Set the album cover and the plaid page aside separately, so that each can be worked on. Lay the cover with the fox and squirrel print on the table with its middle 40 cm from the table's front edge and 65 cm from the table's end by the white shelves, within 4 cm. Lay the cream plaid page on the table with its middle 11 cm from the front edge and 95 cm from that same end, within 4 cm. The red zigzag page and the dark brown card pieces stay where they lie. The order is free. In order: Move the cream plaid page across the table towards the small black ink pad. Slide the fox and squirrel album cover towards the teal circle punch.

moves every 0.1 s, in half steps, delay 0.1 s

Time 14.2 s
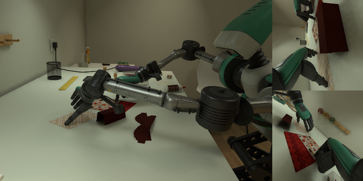C516 R482582494458589483417455467000t521544580i518546624m506544574r490540566l478539560e576533575 L447582444434575505495503400096t516513623i521394624m504394625r487393622l472396602e553551389

R499412504 L500508463504460493500
R500404508i500502501 L502510463504460493500t509500500
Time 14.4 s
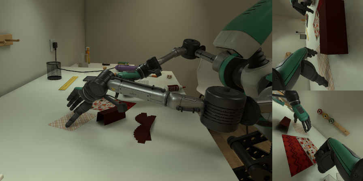C516 R482576495458589483417455467000t521544580i517547624m506544574r490540566l478539560e577530575 L447582440434575496508502400096t517513623i521394624m504394625r487393622l472396602e555549385

R501406519i500502501e527460501 L503510459504460493500t508500500e515470471
R502418542e535478516 L506510458504460495500t507500500
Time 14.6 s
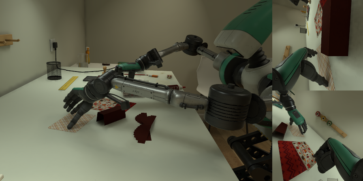C516 R482567495458589483417455467000t521544580i518546624m506544574r490540566l478539560e579525575 L447582437437577488522503402096t518513623i521394624m504394625r487393622l472396602e556547382

R501440569e540494528 L507510454506460495500
R502464588e545508538 L509508453506460495500
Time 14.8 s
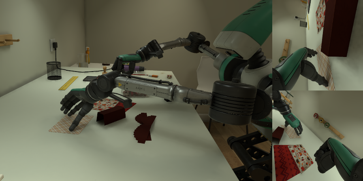C516 R482558499458589483417455467000t521544580i518547624m506544574r490540566l478539560e582522576 L448582432440578480535502406096t517512623i521394624m504394625r487393622l472396602e557543380

R502490592e542524541 L516510446506460495500t507501499
R503508584 L522512438504460495500
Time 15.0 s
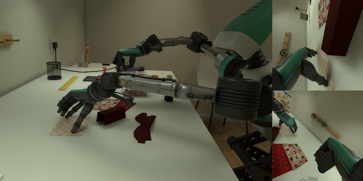C516 R482553507458589483417455467000t521544580i518547624m506544574r490540566l478539560e587522580 L449582428444578473547503412096t517512623i521394624m504394625r487393622l472396602e559539378

R500514571 L531510428504460495500
R501520552 L543510415506464495500t507500500
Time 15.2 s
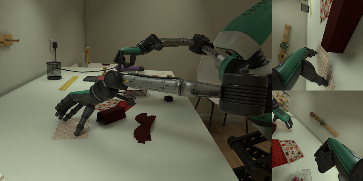C516 R483554516458589482417455467000t521544580i518547624m506544574r490540566l478539560e590526584 L451582422449579467558503419096t517512623i521394624m504394625r487393622l472396602e561537376

R500520537 L554510405506470495500t505500500
R501516519 L562510401506480495500t503499500
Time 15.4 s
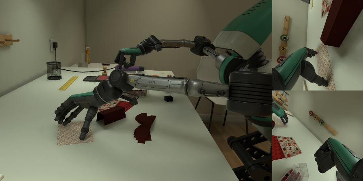C516 R483555522458589482417455467000t521544580i518547624m506544574r490540566l478539560e593528586 L455582414455580461568503427096t517512623i521394624m504394625r487393622l472396602e565536371

L569510405505488497500t502499500
L575510407505496497500t500499500
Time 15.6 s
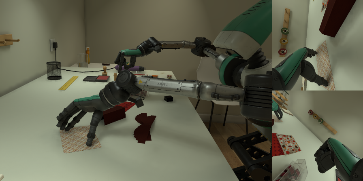C516 R483557525458589482417455467000t521544580i518547624m506544574r490540566l478539560e594529587 L461582405459581459573503432096t516511623i521394624m504394625r487393622l472396602e570536364

L580508411502504499500t504500500e587520429
L583508416502510499500e598524435
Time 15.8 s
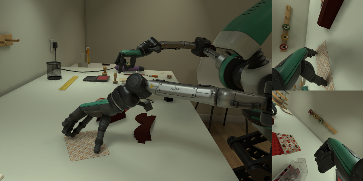C516 R483557525458589483417455467000t521544580i518547624m506544574r490540566l478539560e594529587 L469582396460582459574503433096t513510623i521394624m504394625r487393622l472396602e578538357

L587508421502516499500t505500499
L594508427503520497500t501500499
